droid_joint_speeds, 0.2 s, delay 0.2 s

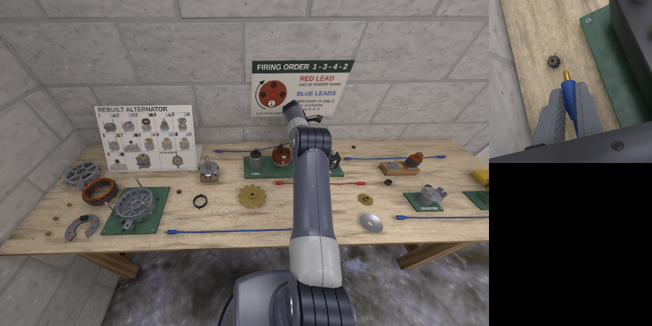R joints 7 70 29 -38 76 -82, 726 -217 82, 4 -61 -79, -99 8 -11, 13. Torso joints 436. Base. Head -2 46. Camera 23 150 663, 69 -3 -72, -4 -100 0

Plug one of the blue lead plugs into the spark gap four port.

[0.49, -0.19, 0.01, 0.76, -0.57, 0.29, 1.00, 0.000, 0.000, 0.000, 0.00, 0.00, 0.00]
